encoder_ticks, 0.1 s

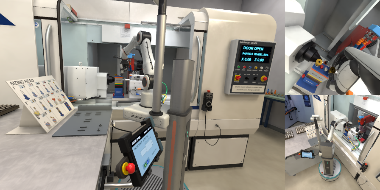R joints 31 18 88 -29 43 18, 647 -382 1168, 5 -2 -100, 65 -76 5, 12, tips 23 42 155, 25 87 158, 9 63 98, -14 59 87, -30 58 79. Torso joints 581. Base. Camera -393 911 1273, 49 -85 -20, -86 -51 4
2406,2251,3048,1721,2534,2254,12,23,42,155,25,87,158,9,63,98,-14,59,87,-30,58,79,581,0,0,2048

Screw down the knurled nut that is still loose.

2405,2251,3048,1719,2535,2256,16,19,39,155,30,89,158,9,63,98,-14,59,88,-30,58,78,581,0,0,2048
